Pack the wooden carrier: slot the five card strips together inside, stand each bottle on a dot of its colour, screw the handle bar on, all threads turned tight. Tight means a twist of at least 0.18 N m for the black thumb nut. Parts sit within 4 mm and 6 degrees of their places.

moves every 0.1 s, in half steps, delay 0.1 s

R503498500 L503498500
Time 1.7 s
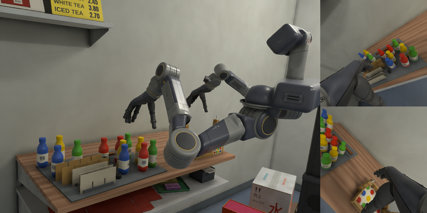C511 R557565609500600500421500562096t515488623i521606624m504606625r487607622l472604602e642547626 L491565511500600500579500438096t515512623i521394624m504394625r487393622l472396602e524562434

R503494500 L503494500
R501482499e499484499 L503482500e499484501
R501466499e499468499 L501466499e499468501
R504454499e497458500 L503452497e497456503
R504454499e497460500 L504452499e497456503
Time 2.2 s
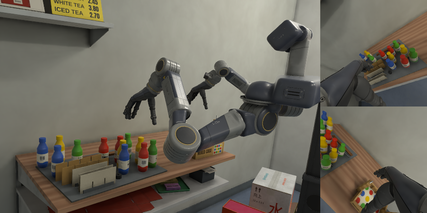C511 R557558609500600500421500562096t515488623i521606624m504606625r487607622l472604602e641540626 L491558511500600500579500438096t515512623i521394624m504394625r487393622l472396602e523556434

R503456500e497460500 L503456500e497458503
R501462499e497464500 L503464500e500464503
R501462499e500464500 L503462500e500464503
R501456499e500458500 L503456500e500458503
R503456500e500456500 L503454500e499456501
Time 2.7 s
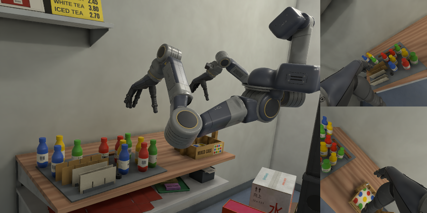C511 R557546609500600500421500562096t515488623i521606624m504606625r487607622l472604602e641529626 L491547511500600500579500438096t515512623i521394624m504394625r487393622l472396602e523545435

R504462499e500462500 L503460500e500460500
R504476499e503472500 L501476499e504472499
hold
hold
hold
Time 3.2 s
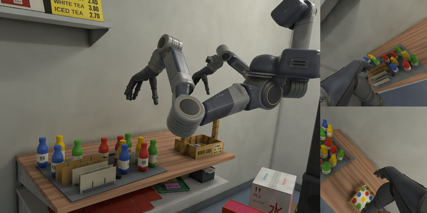C511 R557542609500600500421500562096t515488623i521606624m504606625r487607622l472604602e642523626 L491542511500600500579500438096t515512623i521394624m504394625r487393622l472396602e524539434

L503496500
hold
hold
R503498500 Li501500500r500505501
Lm501500500r500528499l501515506
Li502500500m502500500r501560477l505546502
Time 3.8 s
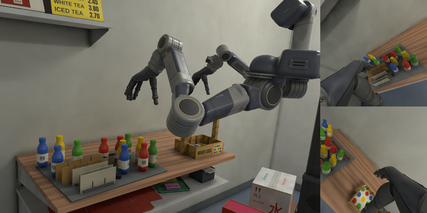C511 R557541609500600500421500562096t515488623i521606624m504606625r487607622l472604602e642523626 L491542511500600500579500438096t515512623i522395624m504394625r487404623l472400604e524539434

Lr502557452l507562477
Lr505531449l506545454
Lr501506470l504516459
Ll501500482
Lr500500497l501500496
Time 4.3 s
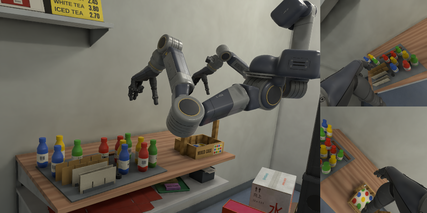C511 R557541609500600500421500562096t515488623i521606624m504606625r487607622l472604602e642523626 L491542511500600500579500438096t515512623i523394624m506394625r490460568l478462563e524539434

Ll501500498
Ri501500500r500495501 Lr500500499
Rm501500500r500472499l501485506
Ri502500500m502500500r501440477l505454502
Rr502443452l507438477 Ll500499499
Rr506470449l506455454
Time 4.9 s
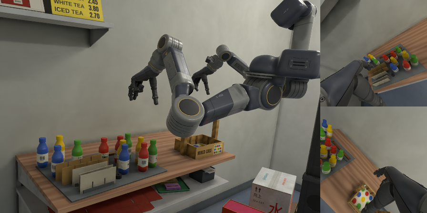C511 R557541609500600500421500562096t515488623i523605624m506606625r489546597l474555602e642523626 L491542511500600500579500438096t515512623i523394624m506394625r490460566l479461560e524539434

Rr502494471l504484459
Rr500500490
Rr500500497l501500495
Rl501501498 B502500498
B510498492
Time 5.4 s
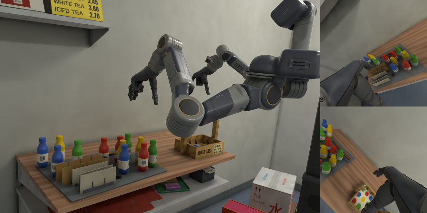C511 R557541609500600500421500562096t515488623i523606624m506606625r490540567l479538561e642523627 L491542511500600500579500438096t515512623i523394624m506394625r490460566l479461560e523539435

B522495481
B533492471
B541491465
B545490463
B543490464
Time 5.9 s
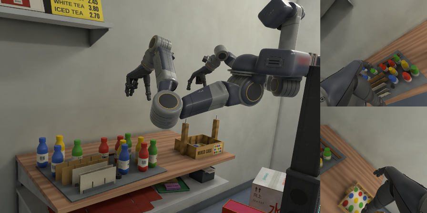C511 R558542632500600500429500570096t515488623i523606624m506606625r490540566l479539560e644523640 L481542542500600500572500430096t515512623i523394624m506394625r490460566l479461560e506538462

B536492469
B525495477
B513497488
hold
hold
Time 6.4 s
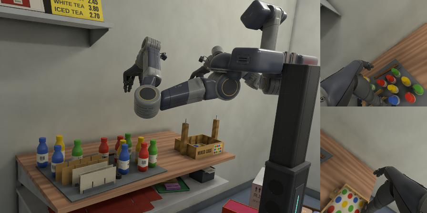C511 R561541647500600500434500575096t515488623i523606624m506606625r490540566l479539560e647523648 L478542562500600500566500425096t515512623i523394624m506394625r490460566l479461560e496538480

hold
hold
hold
hold
hold
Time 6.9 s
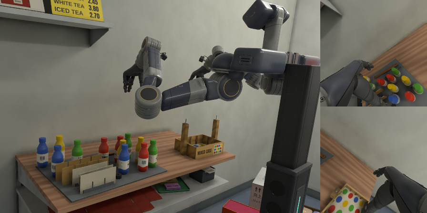C511 R560542646500600500434500575096t515488623i523606624m506606625r490540566l479539560e646523648 L477542562500600500567500425096t515512623i523394624m506394625r490460566l479461560e496539480

L506496495
hold
hold
E510502
E534507
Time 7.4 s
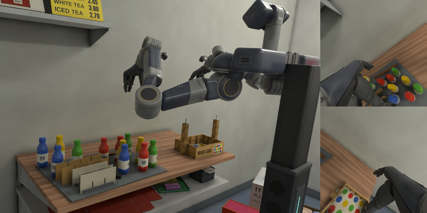C511 R560541646500600500434500575096t515488623i523606624m506606625r490540566l479539560e646523648 L477542561500600500567500425096t515512623i523394624m506394625r490460566l479461560e496538480

E563513
E580517
E576516
E551511
hold
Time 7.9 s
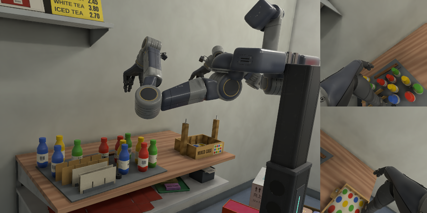C511 R560541646500600500434500575096t515488623i523606624m506606625r490540566l479539560e646523648 L477542561500600500567500425096t515512623i523394624m506394625r490460566l479461560e496538480

hold
hold
hold
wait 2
R530510509500494500500t500504501i500493501m500496500 L497498495t500496501i500507501m500504500
R558522519500486500500t500512501i500485501m500488500 L491502489t500488501i500515501m500512500
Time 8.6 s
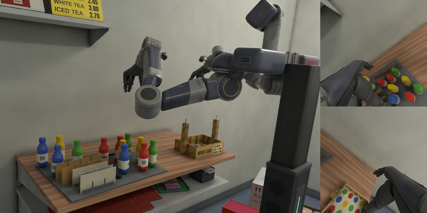C511 R561541646500600500433500574096t515488623i523605624m506606625r490540566l479539560e649524648 L477542561500600500566500425096t515512623i523395624m506394625r490460566l479461560e496539480

R580530526500482500500i500486500m500488500 L481526482i501514500m500512500
R592534530500480500500t500513500i501489500m500488500e597554472 L469554475t500487500i501511500m500512500
R595536531500480500500t500512500i501488500m500488500e606556461 L459574467500498500500t500488500i500512500m500512500
R593538532500478500500t500513500i500487500m500488500 L452584464t500487500i500513500m500512500
R592538530500478500500t500513500i500488500m500488500 L450588461t500487500i500512500m500512500
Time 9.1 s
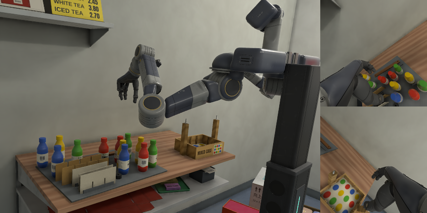C511 R583551654500600500421500561062t515507624i524582625m506587625r490540566l479539560e675540639 L469554555501600500567499426062t515493624i524418625m506414625r490460566l479461560e503550473

R593538532500478500500t500511500i500495500m500489500 L450588461t500489500i500512500m500512500e540550474
R593538532500478500500t500503500i500497500m501495500 L450586461501498502500t500490500i500512500m500512500e538542477
R594538534500478500500t500502500m501496500 L451586463t500491500i500507500m500512500
R594538534500478500500i500498500 L451586463t500490500i500505500m500507500
R593538532500478500500t500510498i499494499m500495498r500500498l500500498e533528449 L451586463t500492500i500503500m500505500
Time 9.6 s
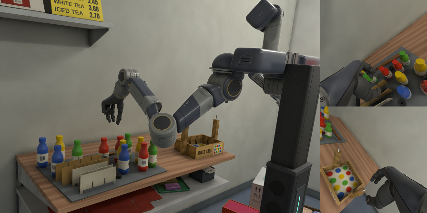C511 R606560662499600500411500546041t515518624i524574625m507575625r490540566l479539560e689551625 L456576546500600500568500426030t515477624i524434625m506431626r490460566l479461560e511561469

R593538532501478497500t500502500i500499500m500498500r500500499l500500499e529516457 L451586463498498501500t500496500m500503500
R593538532501478497500i500502500m500501500e523510466 L451586463t500499499i500502499m500502499
R592540530502478499500r500500501l500500501e517510472 L451586463501498502500t500492498i499505499m500505498r500500498l500500498
R589540530500478500500e513506480 L455584465t500498500i500501500m500501500r500499500l500500499
R574532525500482500500 L472572475t500493498i499503499m500503499r500500499l500500499
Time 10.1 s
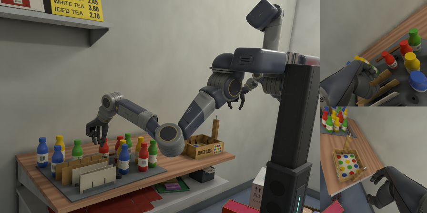C511 R633572672500600500403500525037t515521624i524573625m507573625r491540566l479539559e697557613 L441603535500600500568500427013t515467623i523440625m506439624r490460565l479461559e518569470

R555524519502488499500 L488554489t500503501i500497501m500498501r500500501l500500501
R530514509502492499500 L498528497
hold
hold
hold
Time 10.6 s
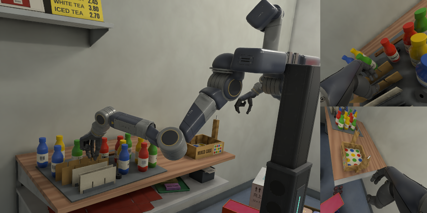C511 R643577676499600500401499517038t515521624i524573625m507573625r491540566l479539560e698558612 L438613533500600500568500427017t515469624i523437626m506437625r490460566l478461560e519571471

L501500497
hold
hold
L502498499
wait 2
L504508499
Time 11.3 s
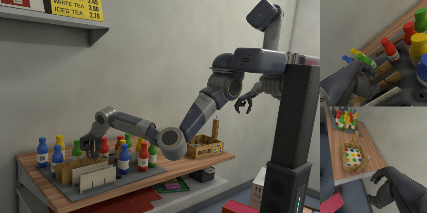C511 R643577676500600500401500517038t515521624i524573625m507573625r491540566l479539560e698557612 L438613533500600500569500427017t515469624i523437626m506437625r490460566l478461560e519572471

L509518499
L506522498
L502520499500502500500
L502520499
L502516499500500500500e500498500
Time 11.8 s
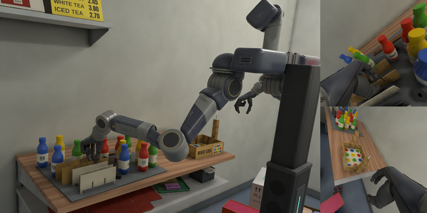C511 R643577676500600500401500517038t515521624i524573625m507573625r491540566l479539560e698557612 L439618533500600500568500427017t515469624i523437626m506437625r490460566l478461560e521574472

L502510499
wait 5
L501498497
hold
hold
L502498496t500495500i500506500m500505500
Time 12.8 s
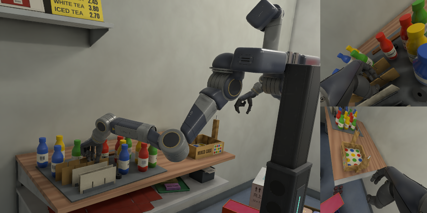C511 R643577676500600500401500517038t515521624i524573625m507573625r491540566l479539560e698557612 L439619533500600500568500427017t515469624i523437626m506437625r490460566l478461560e521573472

L504500495
Lt500495500i500507499m500505500
L503500498t500496500i500507499m500505500
Lt500496500m500505500
Lt500496500i500504500m500505500
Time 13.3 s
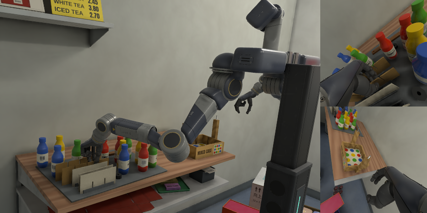C511 R643577676500600500401500517038t515521624i524573625m507573625r491540566l479539560e698557612 L440620533500600500568500427003t515463624i524446625m506444625r490460566l478461560e522573472

Lt500499500i500501500m501500500
Lt500493497i499503498m500502498r500500499l501500499
Lt501486494i498506497m500505496r500500497l501500497
Lt502483493i498508497m499507496
Lt502485494i498508497r500500497l501500497
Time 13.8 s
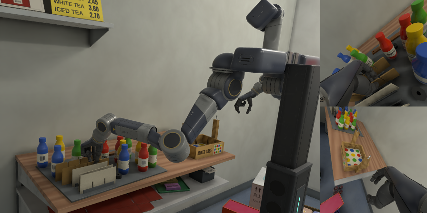C511 R643577676500600500401500517038t515521624i524573625m507573625r491540566l479539560e698557612 L440620533500600500568500427000t515461624i524447625m506446625r490460565l479461558e522573472

R503498498 Lr500500497
Ll500500498
L501496497r500500497l500500498
L501478497
L502454499r500499497l500499498
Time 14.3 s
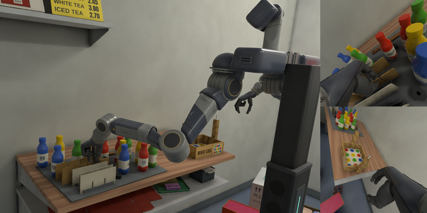C511 R643577676500600500401500517038t515521624i524573625m507573625r491540566l479539560e698557612 L440619533500600500568500427000t515460624i523447625m506447624r490460560l479461554e521573471

L501426502
L503408505
L507398517r500499499l500499498e466460492
L509400532e460456498
L517410551e459460510
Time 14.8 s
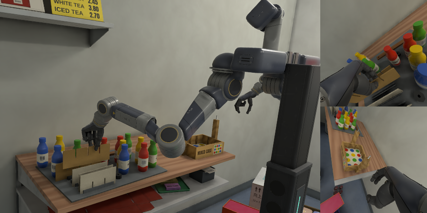C511 R643577676500600500401500517038t515521624i524573625m507573625r491540566l479539560e698557612 L440597535500600500568500427000t515460624i523447625m506447624r490459557l478459551e514565469

L524422568500502500500t501486495r499499499l500499500e458464523
L528436582e460470534
L532448589502502499500e461474543
L537462593e466478546
L540472593501502502500e469480551
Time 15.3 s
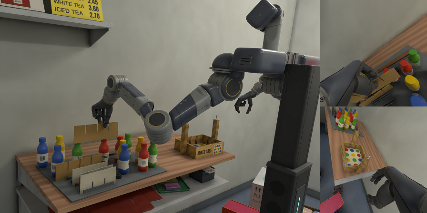C511 R643577676500600500401500517038t515521624i524573625m507573625r491540566l479539560e698557612 L447579556500600500567500426000t515460624i523447625m506447624r490458556l478458551e504557478

L546480594e473484556
R501500497 L548486595501502502500e478490560
L553494595e481490563
L555498593503502501500i498509497m500505498r500499499e484490563
L557502590
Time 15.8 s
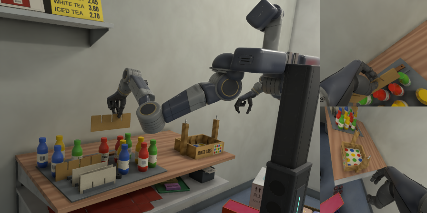C511 R643577676500600500401500517038t515521624i524573625m507573625r491540566l479539560e698557612 L460575583499600501566501425000t515460624i523447625m506447624r490458556l478458551e498553495

L562506586500502500500
L565510584501502502500
L567514580501502502500e501496567
L571516578e505496566
L574516576503502501500e509498568
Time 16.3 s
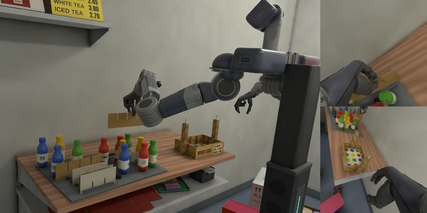C511 R643577676500600500401500517038t515521624i524573625m507573625r491540566l479539560e698557612 L477578607499600501565502424000t515460624i523448625m506446625r490457556l478458551e498552513

L576518572503504501500e515502567
L578518568e518500567
L582518566e522498569
L584518562e526500569
L586518558501502502500e531500566
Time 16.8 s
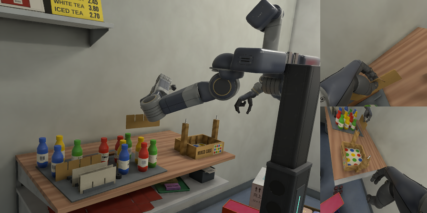C511 R643577676500600500401500517038t515521624i524573625m507573625r491540566l479539560e698558611 L499583627498600502563503423000t515460624i523448625m506446625r490457556l478458551e503552532

L590518556e535500563
L592518552503502501500e538500561
L593518546502502499500e542500561
L595518543502504499500e546500558
L597518541e549496559
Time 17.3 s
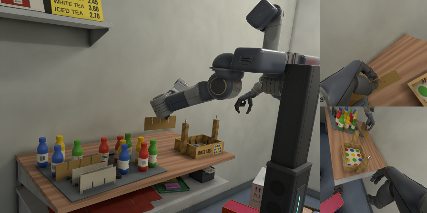C511 R643577676500600500401500517038t515521624i524573625m507573625r491540566l479539560e698557611 L524588642498600503562503422000t515460624i523448625m506446625r490457556l478458551e514552548

L597518539501502502500
L598516536
L600516532503502501500
L603516528e565492548
L603518525
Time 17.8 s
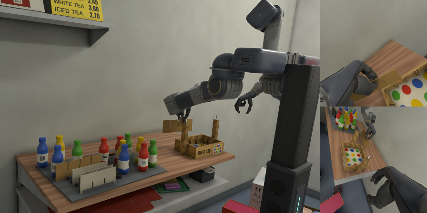C511 R643577676500600500401500517038t515521624i524573625m507573625r491540566l479539560e698557611 L551594653497600504560505420000t515460624i523448625m506446625r490457556l478458551e530551563

L601516522500502500500
L592514516
L575512513503502501500
L545516506
L519520500
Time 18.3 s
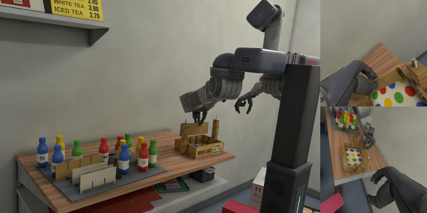C511 R643577676500600500401500517038t515521624i524573625m507573625r491540566l479539560e698557611 L575598659497600504559505419000t515460624i523448625m506446625r490457556l478458551e547550570

L502516496
L499510496
hold
L501500497
Lt503486495i498509496
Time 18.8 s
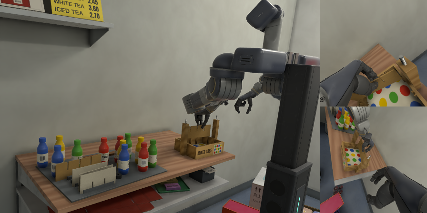C511 R643577676500600500401500517038t515521624i524573625m507573625r491540566l479539560e698557612 L576602659497600504559505420000t515460624i523448625m506446625r490457556l478458551e547551570

hold
hold
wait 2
L499498496
L498498494
hold
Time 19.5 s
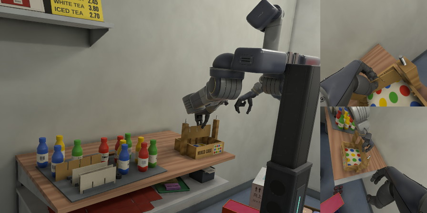C511 R643577676500600500401500517038t515521624i524573625m507573625r491540566l479539560e698557612 L576602659497600504559505420000t515460624i523448625m506446625r490457556l478458551e547552570

hold
hold
L502500499502488503500
L502502499505478504500
L503500498505484504500
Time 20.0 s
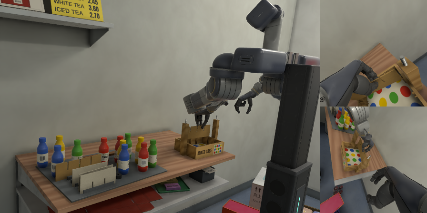C511 R643577676500600500401500517038t515521624i524573625m507573625r491540566l479539560e698557612 L576602659495600506565508425000t515460624i523448625m506446625r490457556l478458551e550551571

hold
hold
hold
L501500494498502501500
L501502494498500504500
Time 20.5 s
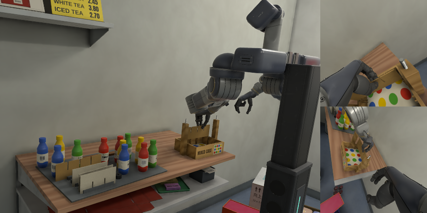C511 R643577676500600500401500517038t515521624i524573625m507573625r491540566l479539560e698557612 L576602659493600506567509426000t515460624i523448625m506446625r490457556l478458551e551551571

L501506497
L502510499498498501500
L502508499
L504502499
L502504499502502499500e499494503
